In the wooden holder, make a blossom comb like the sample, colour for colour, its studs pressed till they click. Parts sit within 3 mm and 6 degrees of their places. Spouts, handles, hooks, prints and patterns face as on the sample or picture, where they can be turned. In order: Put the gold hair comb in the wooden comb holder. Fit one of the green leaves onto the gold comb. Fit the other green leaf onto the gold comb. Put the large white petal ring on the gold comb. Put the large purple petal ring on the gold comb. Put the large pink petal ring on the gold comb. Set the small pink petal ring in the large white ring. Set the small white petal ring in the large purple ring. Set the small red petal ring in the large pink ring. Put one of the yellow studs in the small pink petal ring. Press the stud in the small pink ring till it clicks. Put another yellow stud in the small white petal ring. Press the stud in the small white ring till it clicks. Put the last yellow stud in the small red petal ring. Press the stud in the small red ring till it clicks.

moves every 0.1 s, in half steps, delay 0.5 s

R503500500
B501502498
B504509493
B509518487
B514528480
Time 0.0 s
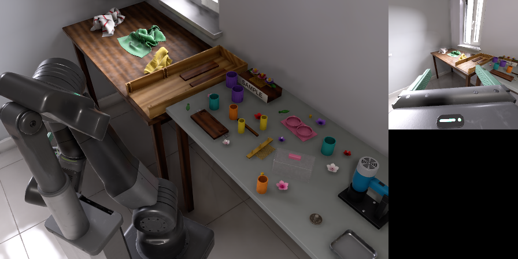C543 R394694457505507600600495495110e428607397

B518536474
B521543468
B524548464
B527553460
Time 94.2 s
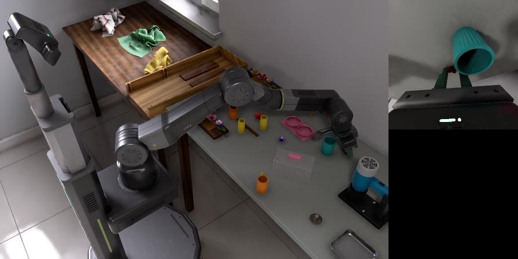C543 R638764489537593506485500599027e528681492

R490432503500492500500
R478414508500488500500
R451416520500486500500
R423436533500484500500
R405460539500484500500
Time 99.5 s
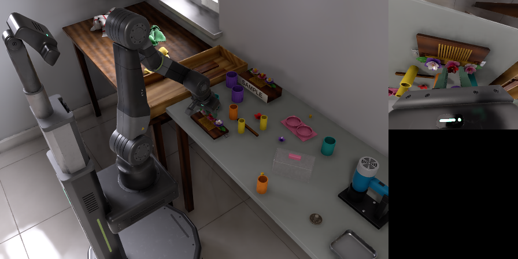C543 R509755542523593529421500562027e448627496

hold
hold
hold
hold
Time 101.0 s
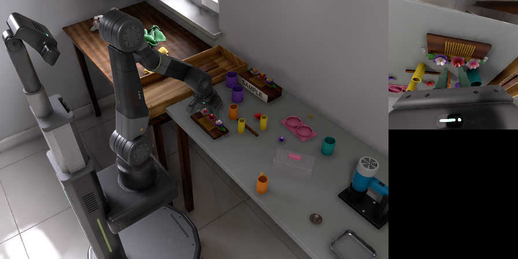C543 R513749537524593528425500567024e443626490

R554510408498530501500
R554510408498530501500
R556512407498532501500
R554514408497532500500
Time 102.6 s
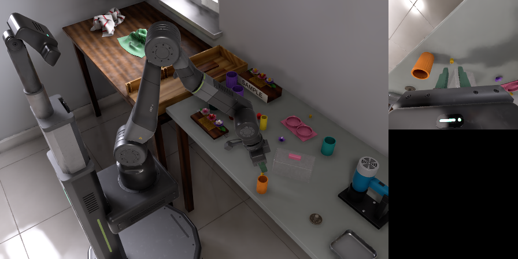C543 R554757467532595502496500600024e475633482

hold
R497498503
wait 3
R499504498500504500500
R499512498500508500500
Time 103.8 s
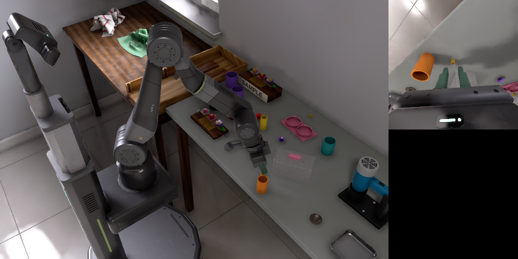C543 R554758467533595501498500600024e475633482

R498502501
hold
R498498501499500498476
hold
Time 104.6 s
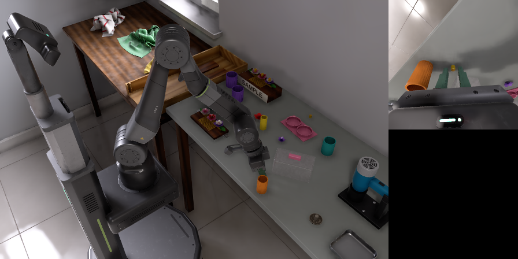C543 R554764467533595499504500600024e480636482

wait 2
R497484503
R494468508500496500500
R482454528500490500500
R470448551500484500500
R456454573500480500500
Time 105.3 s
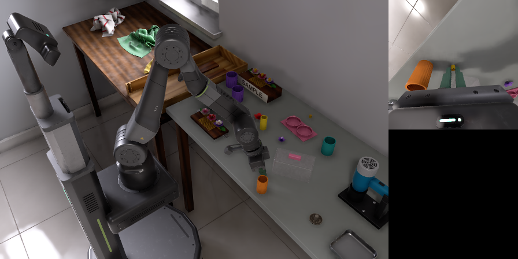C543 R554764467533594499504500600010e480636483

R447466586500478500500
R443478591501476502500
R443484594501476502500
R443488594501476502500
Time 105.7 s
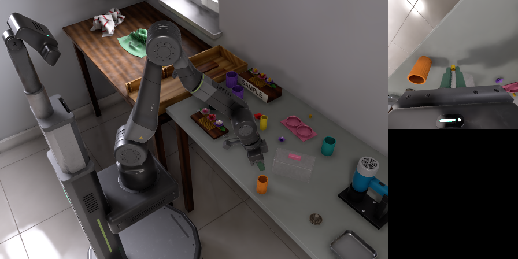C543 R552757471533594500499500600010e474633483

R441492595502476499500
R441494595502476499500
R443494594501476502500
R443494594501476502500
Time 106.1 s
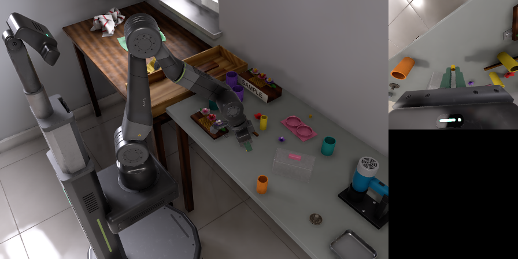C543 R541750489532594505482501598010e459629487

R444496596501476502500
R443496597501478502500
R441498595501478502500
R443502594503476500500
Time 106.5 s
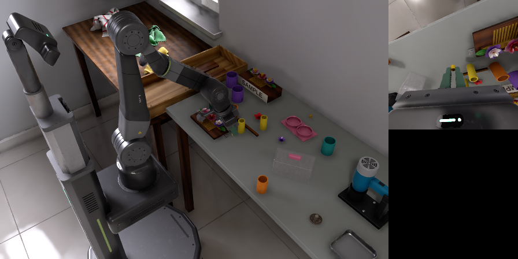C543 R528748510531594511465501594010e449627489

R446506589503478500500
R454510577501482502500
R463514562501484502500
R476518540
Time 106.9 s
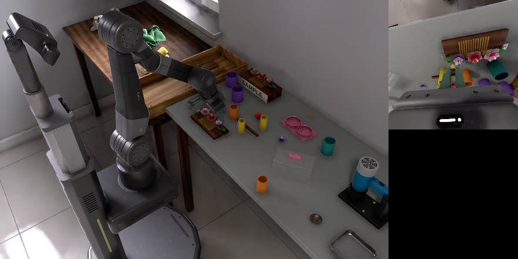C543 R516747530529595515450501587010e443626490

R487518521
hold
R498504501500500500500
hold
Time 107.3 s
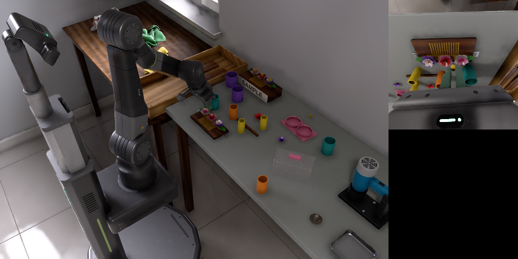C543 R505749548526595520438501578010e442626493

hold
hold
hold
R500500497
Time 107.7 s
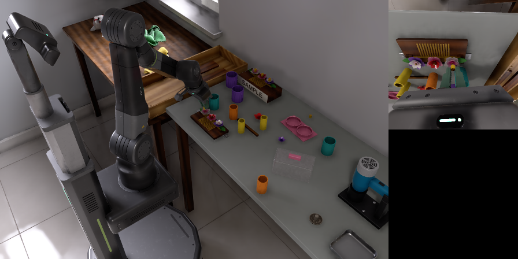C543 R503752552525594521436500576010e444627498

R502500496
hold
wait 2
R500502500
R501506502
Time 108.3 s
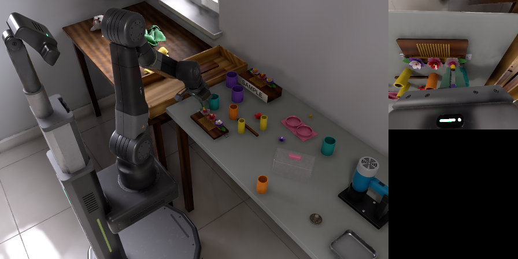C543 R503752552525595521435500576010e444627498

R500508500
R500508500
R500508500
R502510499
R500518497
R499524498
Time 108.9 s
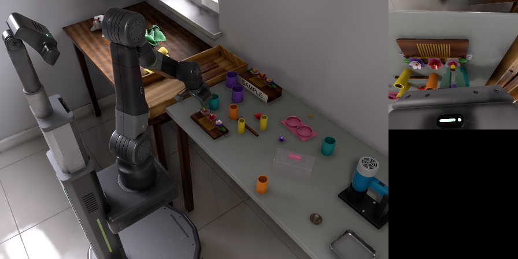C543 R503753552525595521436500576010e445627499

R502524499
R502514499
hold
hold
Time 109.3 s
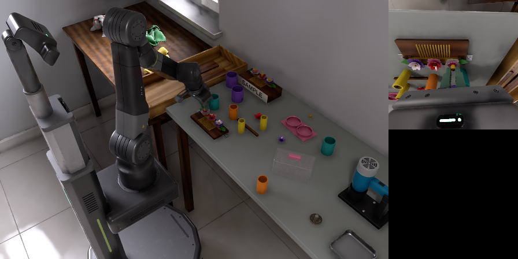C543 R503753552525594522436500576010e445627500

R500504497
R500496497498500501510
R502496499498500501508
R500496500
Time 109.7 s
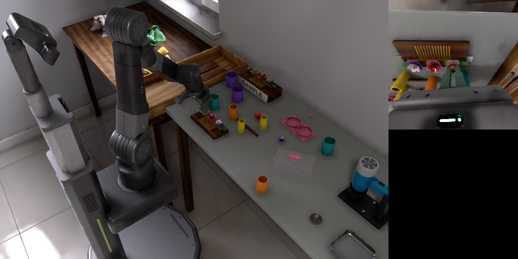C543 R503755552525594522435500576010e446628501

hold
hold
hold
hold
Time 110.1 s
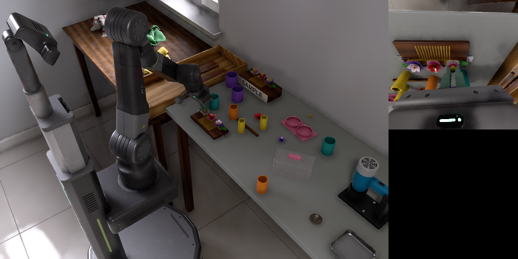C543 R503755552525594521435500576010e446628500

R499490498
R499480498498500501482
R500484497492500509500
R500494497486500517500
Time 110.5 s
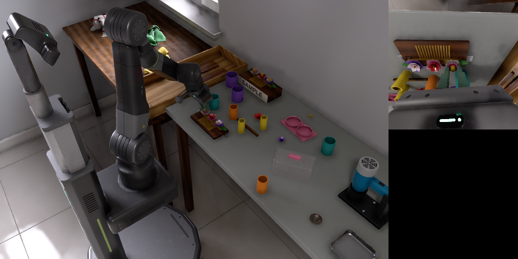C543 R503755552525595521435500576018e446628500

R499500498481500521500
R496500498481500524500
R496502498481500524500
R497502497484500521500
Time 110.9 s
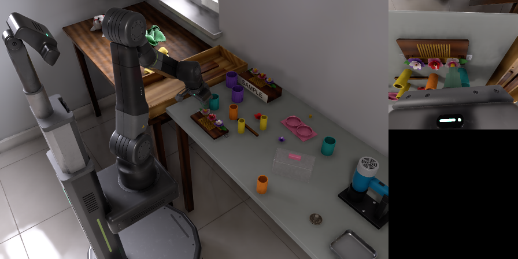C543 R503752552524595520435500576000e445627499

R497506497489500512500
R499508498495500504500
R499510498
R499510498
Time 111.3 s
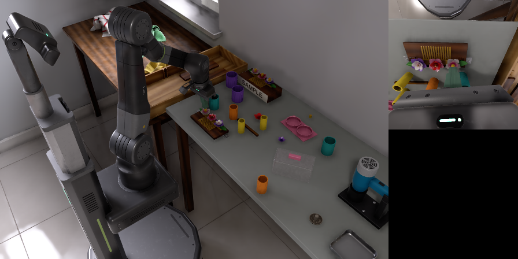C543 R503752551506600505435500576000e450629504

R499512498
R499516498
R499522498
R500526497
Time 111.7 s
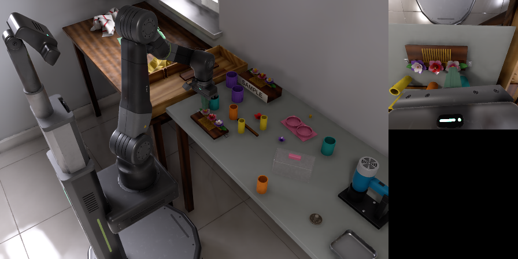C543 R502753551500600500435500576000e452630507

R500528497
hold
hold
R499518498
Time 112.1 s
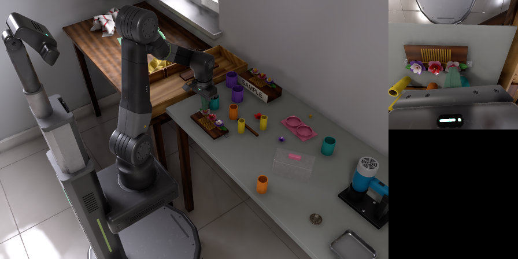C543 R502754551501600500435500576000e453630508

R499508498
R499500498
R499492498
R499490498
hold
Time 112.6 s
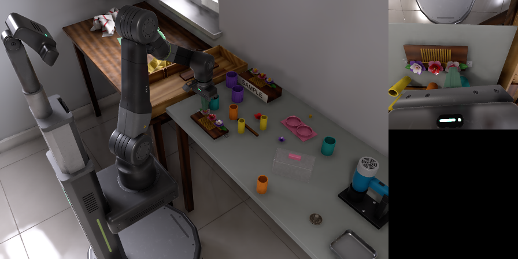C543 R502754551501600501435500576000e453631508

R502498499
hold
R500498500
R499486498
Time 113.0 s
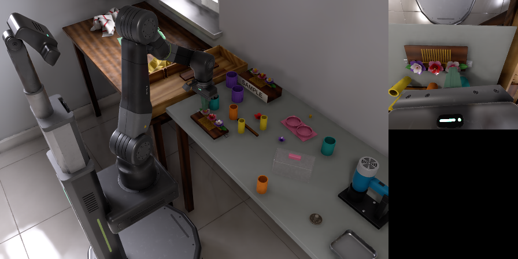C543 R502754551500600500435500576000e452630508

R504470499500500500524
R529456497503502497500
R559452496503506495500
R584464495505508493500
